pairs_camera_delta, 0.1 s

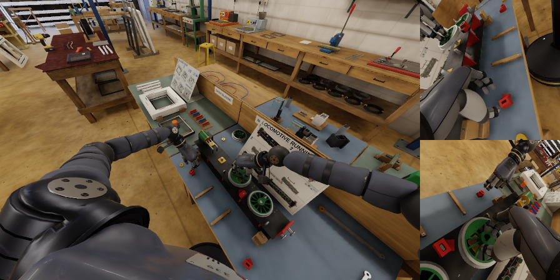R 144 158 663, 0 68 74, -86 -38 35, 22, tips 14 27 125, 24 65 125, 5 63 125, -10 43 56, -22 42 51. L -112 140 791, 0 67 74, -84 -41 37, 32, tips 15 -23 124, 24 -70 125, 6 -70 125, -10 -41 66, -22 -39 60. Base. Camera 770, 0 -67 -74

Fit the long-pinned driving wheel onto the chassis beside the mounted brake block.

R: position x=+1 y=+0 z=+0 rotation rx=+0.4 ry=+0.0 rz=-0.2 grip=-15 thumb thumb_x=+3 thumb_y=+33 thumb_z=-13 index index_x=-2 index_y=-13 index_z=-4 middle middle_x=+0 middle_y=-13 middle_z=-6 ring ring_x=+0 ring_y=+0 ring_z=+0 little little_x=+0 little_y=+0 little_z=+0 | L: position x=+1 y=+0 z=-1 rotation rx=+0.1 ry=+0.0 rz=+0.0 thumb thumb_x=+0 thumb_y=+0 thumb_z=+0 index index_x=+0 index_y=+0 index_z=+0 middle middle_x=+0 middle_y=+1 middle_z=+0 ring ring_x=+0 ring_y=+0 ring_z=+0 little little_x=+0 little_y=+0 little_z=+0 | base forward=+0 left=+0 turn_left=+0.0
